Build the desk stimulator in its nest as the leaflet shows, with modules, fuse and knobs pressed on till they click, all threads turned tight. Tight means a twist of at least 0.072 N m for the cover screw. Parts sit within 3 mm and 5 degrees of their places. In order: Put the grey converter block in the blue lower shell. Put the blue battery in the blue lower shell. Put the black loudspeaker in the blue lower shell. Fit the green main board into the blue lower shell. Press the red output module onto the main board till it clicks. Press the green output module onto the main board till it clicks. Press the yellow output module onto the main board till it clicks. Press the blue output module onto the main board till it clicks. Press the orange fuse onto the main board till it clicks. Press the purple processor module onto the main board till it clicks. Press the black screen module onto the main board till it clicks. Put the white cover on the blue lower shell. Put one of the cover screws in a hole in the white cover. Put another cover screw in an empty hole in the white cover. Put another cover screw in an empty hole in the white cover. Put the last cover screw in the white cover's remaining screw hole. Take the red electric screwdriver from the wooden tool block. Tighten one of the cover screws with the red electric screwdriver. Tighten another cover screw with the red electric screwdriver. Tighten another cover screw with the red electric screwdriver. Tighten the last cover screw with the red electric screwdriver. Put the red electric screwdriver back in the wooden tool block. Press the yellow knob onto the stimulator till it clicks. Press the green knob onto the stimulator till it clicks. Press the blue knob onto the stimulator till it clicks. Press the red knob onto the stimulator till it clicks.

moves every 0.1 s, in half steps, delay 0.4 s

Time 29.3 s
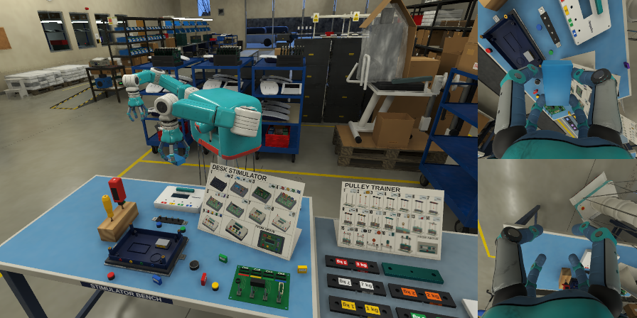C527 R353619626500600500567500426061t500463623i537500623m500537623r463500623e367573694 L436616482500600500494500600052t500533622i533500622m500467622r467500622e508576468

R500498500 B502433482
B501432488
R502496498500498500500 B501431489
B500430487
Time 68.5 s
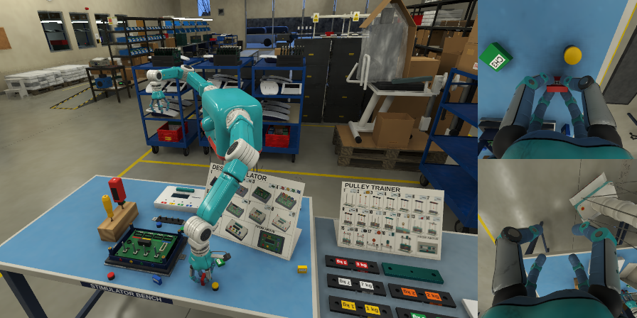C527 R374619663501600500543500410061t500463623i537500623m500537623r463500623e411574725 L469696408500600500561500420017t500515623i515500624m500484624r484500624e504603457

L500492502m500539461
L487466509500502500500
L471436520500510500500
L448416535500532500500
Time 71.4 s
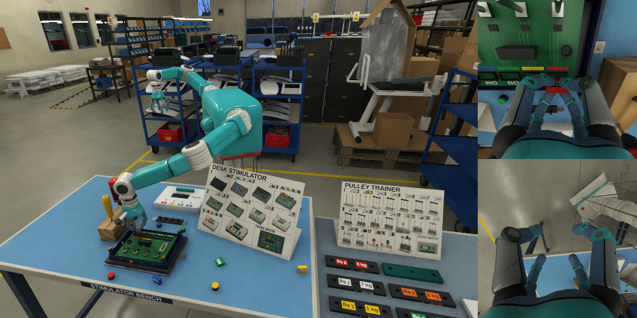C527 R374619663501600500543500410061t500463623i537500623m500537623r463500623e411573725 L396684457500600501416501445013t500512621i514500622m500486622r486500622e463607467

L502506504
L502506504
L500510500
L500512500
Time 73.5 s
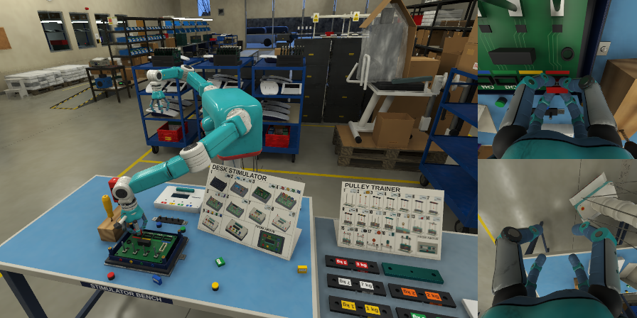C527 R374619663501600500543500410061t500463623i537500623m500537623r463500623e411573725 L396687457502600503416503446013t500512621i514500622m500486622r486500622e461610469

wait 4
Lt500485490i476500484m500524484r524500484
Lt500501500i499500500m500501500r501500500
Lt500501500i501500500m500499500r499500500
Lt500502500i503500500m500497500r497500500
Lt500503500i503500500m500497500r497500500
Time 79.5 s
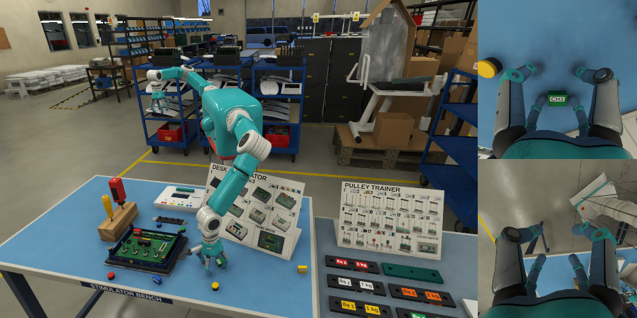C527 R374619663501600500543500410061t500463623i537500623m500537623r463500623e411573725 L476699425501600500404501528062t500538623i538500623m500462623r462500623e515596459

Lt500497500i496500500m500504500r503500500
Lt500489500i488500500m500511500r512500500
Lt500497499i495500499m500505499r505500499
Lt500493498i489500497m500512497r511500497
Lt500490497i486500495m500516495r515500495
Lr514500496
hold
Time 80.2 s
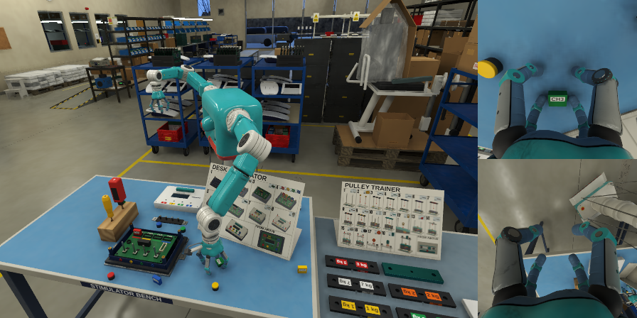C527 R374619663501600500543500410061t500463623i537500623m500537623r463500623e411573725 L476699425501600500404501528056t500534623i535500623m500465623r465500623e515596459

Lt500498500i497500500
hold
hold
hold
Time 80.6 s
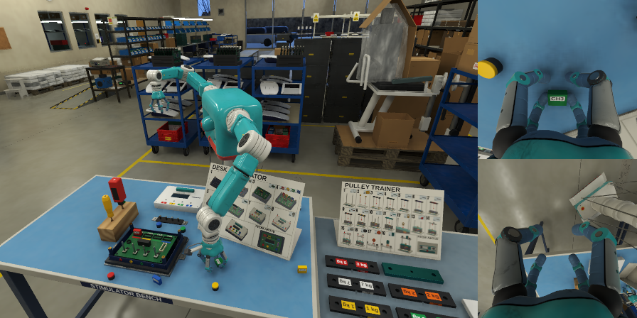C527 R374619663501600500543500410061t500463623i537500623m500537623r463500623e411573725 L476699425500600500404500528038t500523621i521500619m500472622r471500622e515596459

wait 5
L514468495498496498500
L527444490496490496500
L529450490487468485500
L526472494478446475500
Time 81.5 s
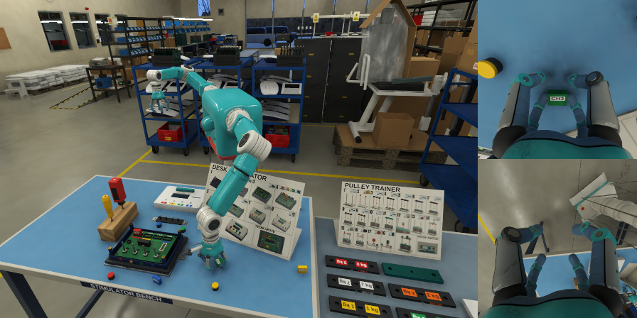C527 R374619663501600500543500410061t500463623i537500623m500537623r463500623e411573725 L476699425500600500404500528036t500521621i518500619m500472622r471500622e515596459

L525484492472438470500
L523488491468438472500
L522490493461438476500
L524490493457438477500
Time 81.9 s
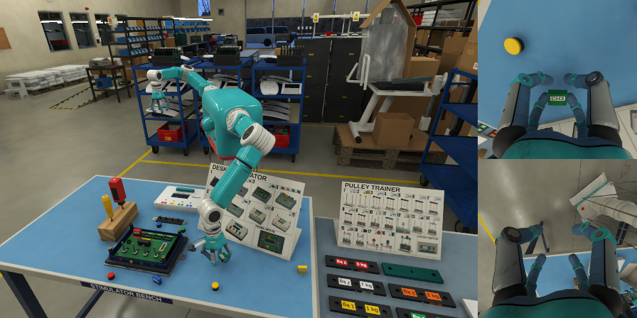C527 R375619663501600500543500410061t500463623i537500623m500537623r463500623e410573725 L481691423509599494401510510036t500521621i518500619m500472622r471500622e518590460

L524494493453440481500
L525494492449444483500
L525494492447448485500
L525494492443450486500
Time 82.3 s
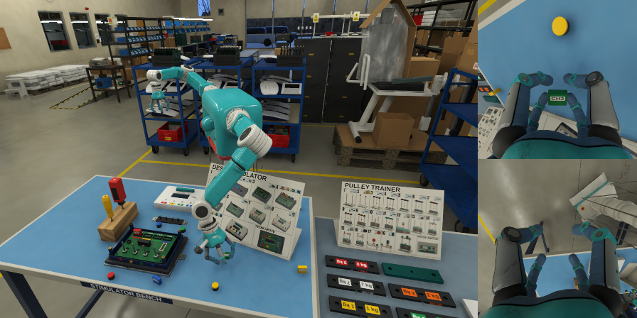C527 R374619663501600500543500410061t500463623i537500623m500537623r463500623e410573725 L487688421534591478411524461036t500521621i518500619m500472622r471500622e516591459

L527496492439454488500
L527496492436458490500
L527496492434462494500
L527498492432464496500
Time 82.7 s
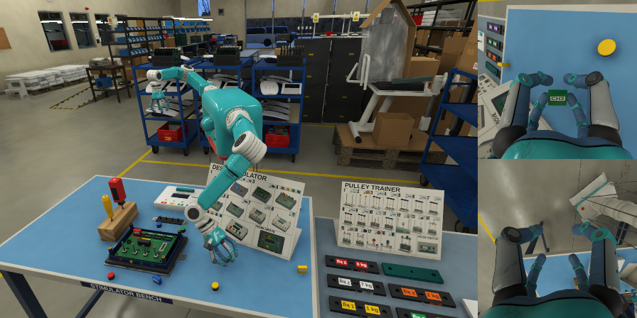C527 R374619663501600500543500410061t500463623i537500623m500537623r463500623e411573725 L493687418557574464438509422036t500521621i518500619m500472622r471500622e511597458

L529498492430470496500
L529500490430476496500
L533506488446484497500e484534505
L535510488468490498500
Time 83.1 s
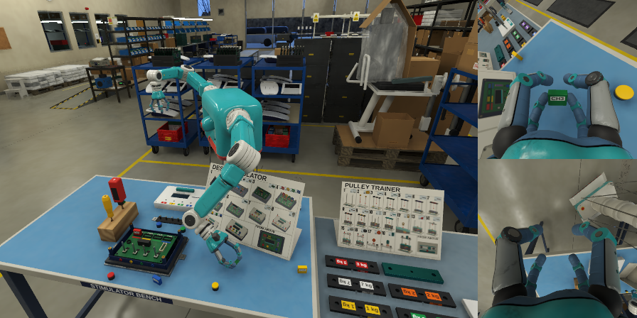C527 R374619663501600500543500410061t500463623i537500623m500537623r463500623e411573725 L499686416573550453464470412036t500521621i518500619m500472622r471500622e506605458

L523508491484496501500
L510504499
L502500502500500500500
hold
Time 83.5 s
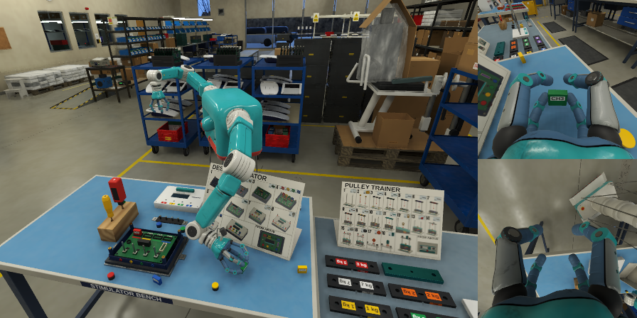C527 R374619663501600500543500410061t500463623i537500623m500537623r463500623e411573725 L505686413582526449476434429036t500521621i518500619m500472622r471500622e501614458

L500498500
hold
hold
hold
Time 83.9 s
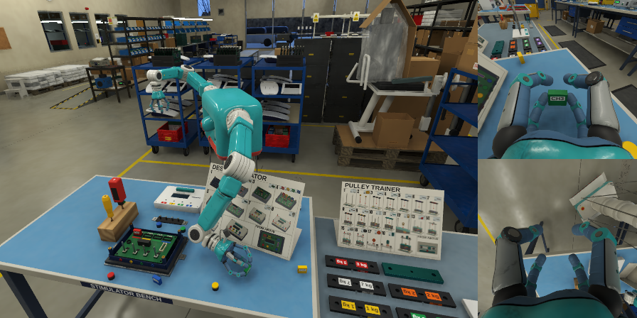C527 R374619663501600500543500410061t500463623i537500623m500537623r463500623e411573725 L507687412582524448477431431036t500521621i518500619m500472622r471500622e501616459

L502502500
L502506500
L502508500
L500506500
L500506502
L502506502
L502506500
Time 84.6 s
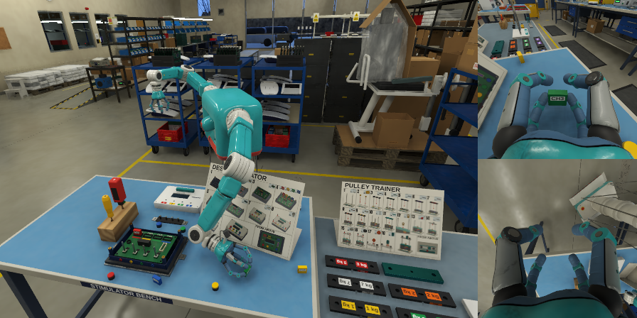C527 R374619663501600500543500410061t500463623i537500623m500537623r463500623e411573725 L507688412582525448477431431036t500521621i518500619m500472622r471500622e501616459

L500508500
L500508500
L502506500
L502506500
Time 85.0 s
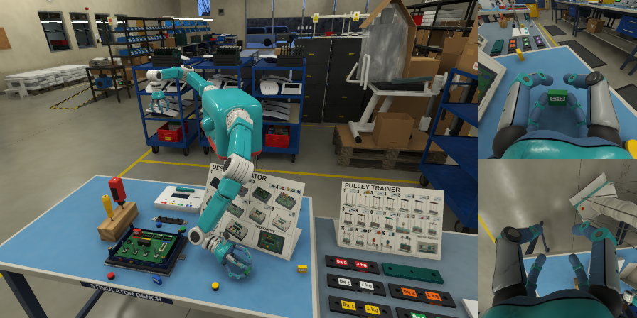C527 R374619663501600500543500410061t500463623i537500623m500537623r463500623e410573725 L507690412582524448477431431036t500521621i518500619m500472622r471500622e500618459

L502508500
L502496500
hold
Lm500512496
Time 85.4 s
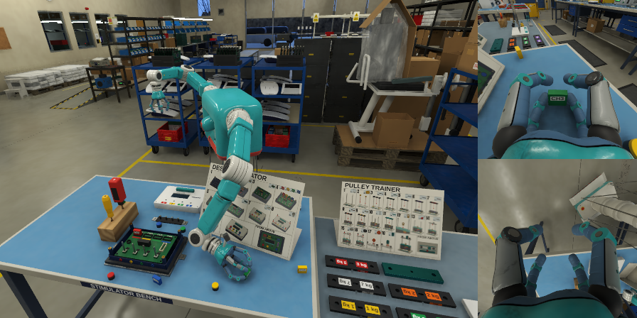C527 R374619663501600500543500410061t500463623i537500623m500537623r463500623e411573725 L507692412582524448477431431036t500521621i518500619m500472622r471500622e499620459

hold
hold
L500498500
Lt500501500i502500500m500510497r510500497
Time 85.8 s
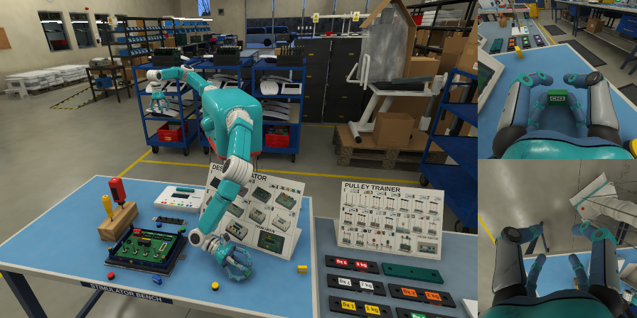C527 R374619663501600500543500410061t500463623i537500623m500537623r463500623e411573725 L507692412582525448477431431036t500521621i518500619m500472622r471500622e499620459

Lt500507501i509500502m500502499r502500499
Lt500514502i517500503m500493500r494500500
Lt500515503i518500504m500491501r491500501
Lt500510502i513500502m500490501r491500501
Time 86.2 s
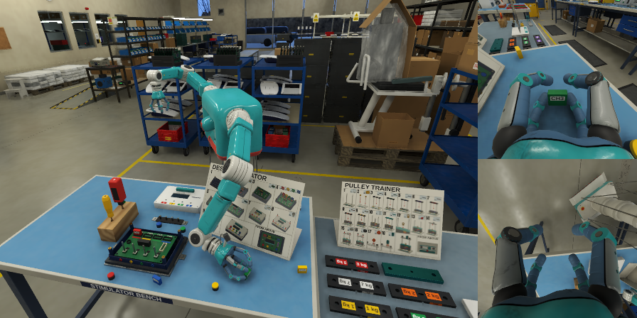C527 R374619663501600500543500410061t500463623i537500623m500537623r463500623e411573725 L507692412582524448477431431036t500521621i518500619m500472622r471500622e499620459

Lm500494501
Lr498500500
Lm500500499
L502496500
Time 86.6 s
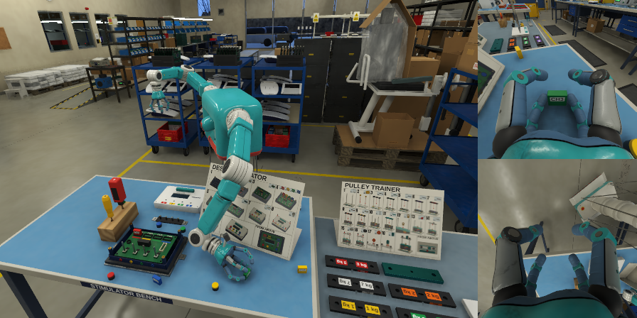C527 R374619663501600500543500410061t500463623i537500623m500537623r463500623e411573725 L507692412582525448477431431053t500533623i531500622m500467623r467500622e499620459

L502494500
L502484500
L500466502m500500501
L500456500
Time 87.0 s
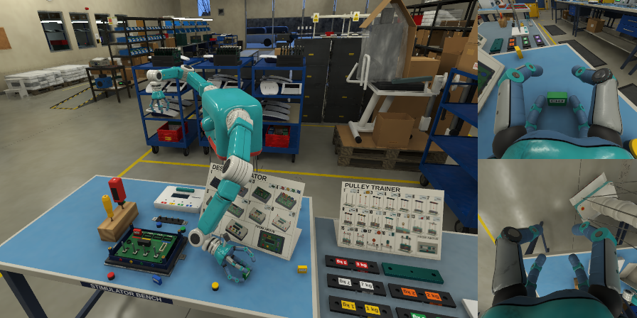C527 R374619663501600500543500410061t500463623i537500623m500537623r463500623e411573725 L507692412582525448477431431062t500537624i538500623m500462623r462500623e499620459

L500458500
L500470500
L502484500
L502492500
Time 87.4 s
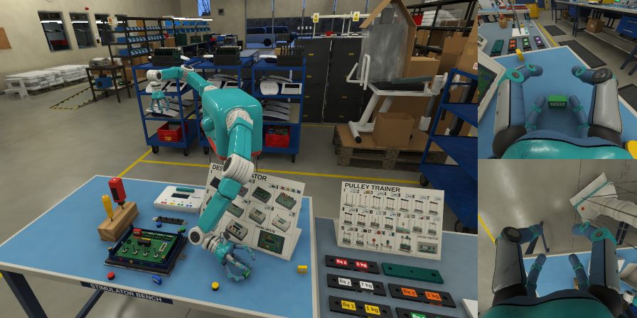C527 R374619663501600500543500410061t500463623i537500623m500537623r463500623e410573725 L507689412582525448477431431062t500537624i538500623m500462623r462500623e501617459

hold
hold
L502500500490492529500t500495500i496500500m500505500r504500500
L502502500482482559500t500488500i488500500m500513500r512500500
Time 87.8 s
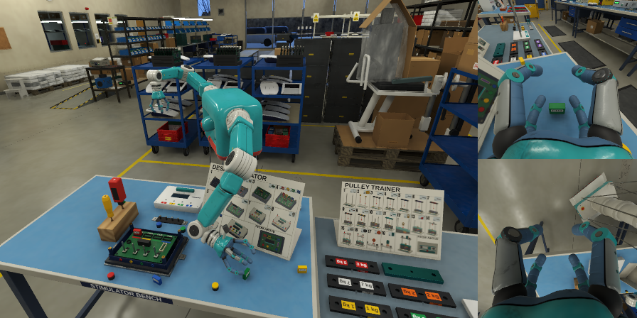C527 R374619663501600500543500410061t500463623i537500623m500537623r463500623e410573725 L507682412582525448477431431062t500537624i538500623m500462623r462500623e503612458

L504500500480474571500i488500500r512500500
L502500500482470571500t500495498i493500498m500508498r507500498
L502500500486466567500t500483493i477500491m500524490r523500491
L502500500488462565500t500496499i495500499m500506498r505500499
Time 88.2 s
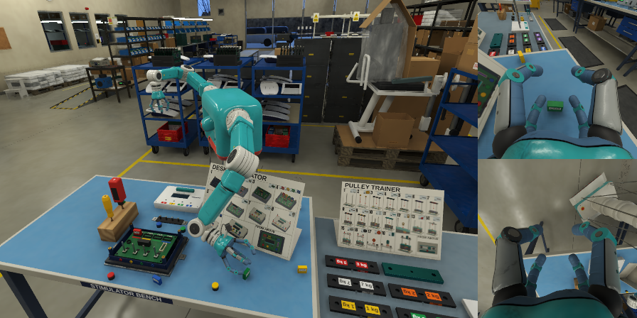C527 R374619663501600500543500410061t500463623i537500623m500537623r463500623e410574725 L507683412580534450491426434058t500535624i536500623m500464624r464500623e505610458

L502500498490458564500t500487495i483500493m500518492r517500493
L502500498494454562500t500507503i509500504m500490504r492500504
L504500498498450560500t500507503m500490504
L502500498503448556500i511500505r489500505
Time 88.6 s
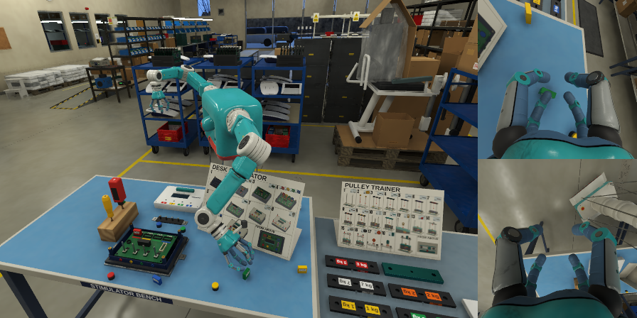C527 R374619663501600500543500410061t500463623i537500623m500537623r463500623e410573725 L507684413563567461544427448024t500520620i519500619m500483619r481500619e515598459

L504500498507446553500
L504502498511444551500
L504502498515442549500
L504502498517446543500
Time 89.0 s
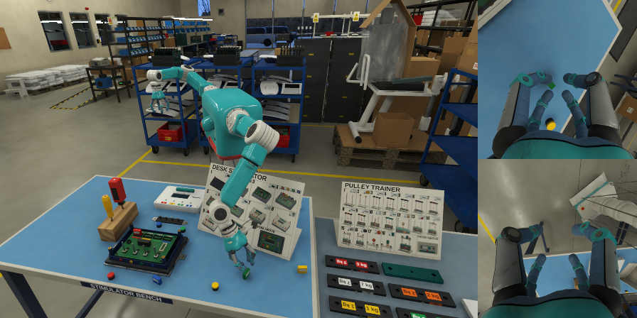C527 R374619663501600500543500410061t500463623i537500623m500537623r463500623e410573725 L507685413538590477586457474031t500523622i522500622m500479622r479500622e522588461

L502500498512466527500
L500502500
hold
hold
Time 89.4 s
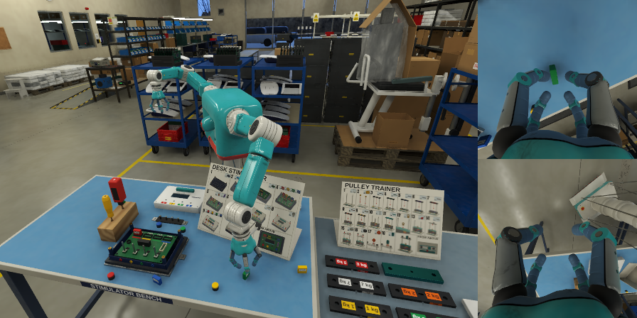C527 R374619663501600500543500410061t500463623i537500623m500537623r463500623e410573725 L507687413508600496599492513036t500525623i525500623m500476623r475500623e524584463

L500498502
hold
hold
hold
L500516502498500502500
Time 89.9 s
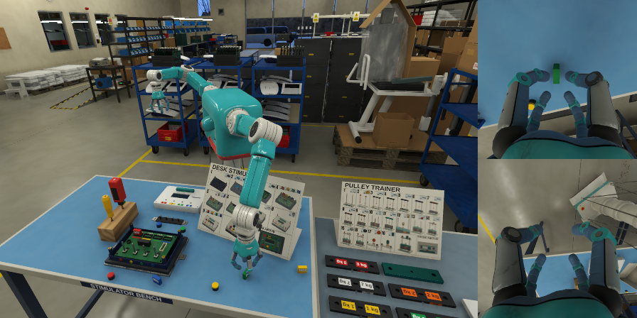C527 R374619663501600500543500410061t500463623i537500623m500537623r463500623e410573725 L507687413501600500597499522036t500525623i525500623m500475623r475500623e525585463

L498534504498502502500
L500536504
L502528502
L502516500
L500506500
hold
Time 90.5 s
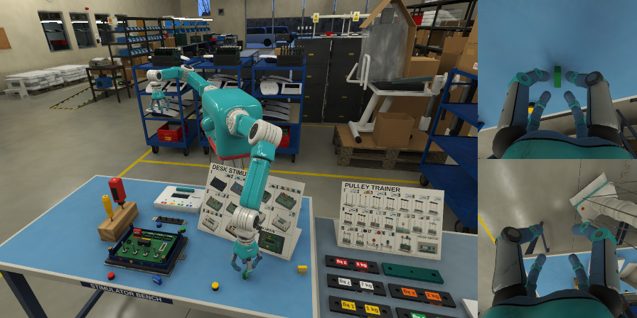C527 R374619663501600500543500410061t500463623i537500623m500537623r463500623e411573725 L506691413500600500598500522036t500525623i525500623m500475623r475500623e524588462

hold
hold
Lt500491500i492500500m500508500r508500500
Lt500488500i488500500m500511500r512500500
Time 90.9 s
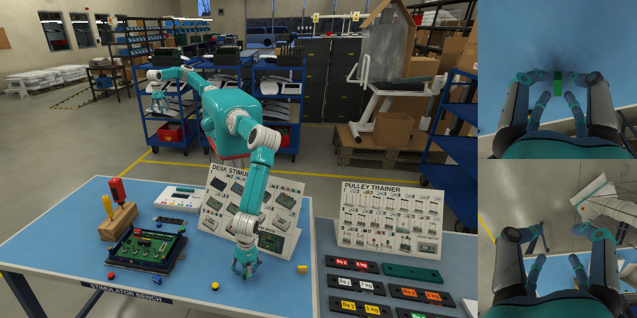C527 R374619663501600500543500410061t500463623i537500623m500537623r463500623e411573725 L506695413500600500598500521036t500525623i525500623m500475623r475500623e524591461

Lt500489500i488500500m500511500r512500500
Lt500491496i487500494m500513495r513500494
Lt500481487i472500480m500527481r527500481
Lt500472477i461500464m500538466r538500465
Lt500472477i462500464m500537465r538500465
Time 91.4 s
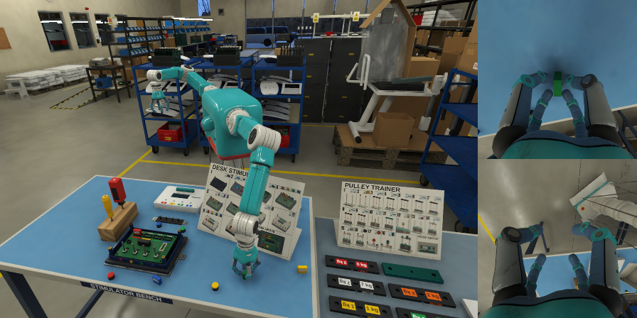C527 R374619663501600500543500410061t500463623i537500623m500537623r463500623e411573725 L506695413500600500598500521021t500517624i518500624m500482623r482500624e523591461

Lt500472477i461500463m500538464r539500463
L490486505i461500462m500538463r539500462
L467464516500502500500
L436452528500514500500m500539462
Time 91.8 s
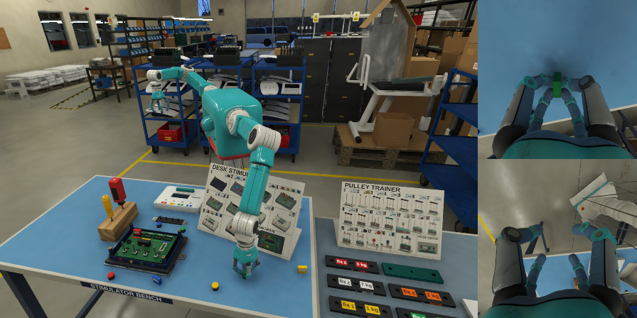C527 R374619663501600500543500410061t500463623i537500623m500537623r463500623e410573725 L506695413500600499598500521014t500513621i514500622m500486622r486500622e523591461

L403456540500534502500
L385466549502548500500
L381470553502552500500
L379472553500554500500
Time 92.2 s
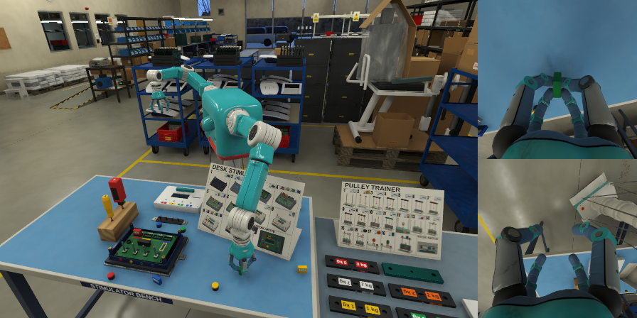C527 R374619663501600500543500410061t500463623i537500623m500537623r463500623e410573725 L501691416500600499598500519013t500512621i514500622m500486622r486500622e524588462

L379472553500556500500
L379474553500556500500e453526485
L379478553500556502500
L376484554500556502500
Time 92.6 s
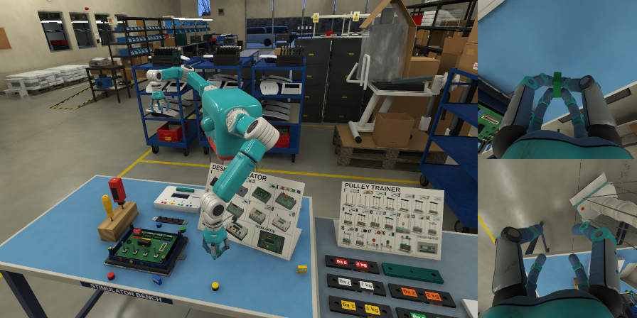C527 R374619663501600500543500410061t500463623i537500623m500537623r463500623e410573725 L476684426500600500599500484013t500512621i514500622m500486622r486500622e522586462

L378492555500554500500
L383494551500550500500
L389498549500546500500
L407504542500534500500
